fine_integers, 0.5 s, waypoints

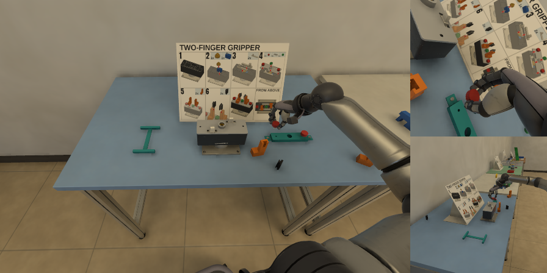R 467 -423 88, 0 1 -100, 100 8 0, 18, tips 13 23 105, 21 53 106, 5 54 105, -9 36 47. Base. Head -20 49. Camera 124 -30 539, 62 -22 -75, -34 -94 0
46667,-42314,8790,-21322,-23002,-39,1810,1265,2300,10486,2112,5337,10598,539,5404,10501,-886,3624,4702,0,0,0,-3501,8504

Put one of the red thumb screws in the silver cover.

47318,-38693,10638,-12786,-28658,-40,338,1471,3570,10182,1943,4538,10372,514,5025,10330,-882,3551,4744,9,14,0,-3496,8501
